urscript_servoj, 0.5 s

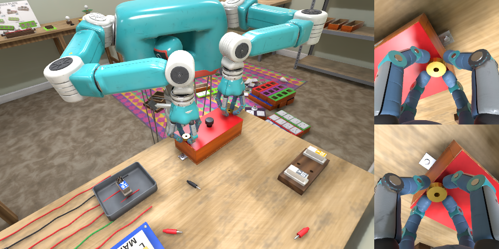R joints 79 33 -63 90 -98 96 145, 473 -85 77, -1 0 -100, -27 96 0, 26, tips 0 -20 121, 19 0 122, 0 20 122, -19 0 122. L joints 83 40 -72 110 -92 89 -147, 400 94 79, 0 0 -100, -61 79 0, 27, tips 0 20 122, 20 0 123, 0 -21 123, -20 0 123. Torso joints 376. Base. Camera 914 -197 481, -76 20 -62, 30 95 -6
servoj([1.3765, 0.5719, -1.1054, 1.5782, -1.7123, 1.6785, 2.5394]) # right
rq_move(203) # right
set_thumb([0.000, -0.020, 0.121]) # right
set_index([0.019, 0.000, 0.122]) # right
set_middle([0.000, 0.020, 0.122]) # right
set_ring([-0.019, 0.000, 0.122]) # right
servoj([1.4530, 0.7046, -1.2544, 1.9116, -1.6086, 1.5594, -2.5599]) # left
rq_move(200) # left
set_thumb([0.000, 0.020, 0.122]) # left
set_index([0.020, 0.000, 0.123]) # left
set_middle([0.000, -0.021, 0.123]) # left
set_ring([-0.020, 0.000, 0.123]) # left
set_torso([0.376])
set_base([0.000, 0.000, 0.0000])

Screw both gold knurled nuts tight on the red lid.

servoj([1.4110, 0.5871, -1.1529, 1.5748, -1.6727, 1.6388, 1.3899]) # right
rq_move(185) # right
set_thumb([0.000, -0.024, 0.122]) # right
set_index([0.024, 0.000, 0.122]) # right
set_middle([0.000, 0.024, 0.123]) # right
set_ring([-0.024, 0.000, 0.123]) # right
servoj([1.4401, 0.6953, -1.2371, 1.9063, -1.6156, 1.5831, -1.4140]) # left
rq_move(185) # left
set_thumb([0.000, 0.024, 0.122]) # left
set_index([0.023, 0.000, 0.122]) # left
set_middle([0.000, -0.024, 0.123]) # left
set_ring([-0.023, 0.000, 0.122]) # left
set_base([0.000, 0.000, 0.0004])
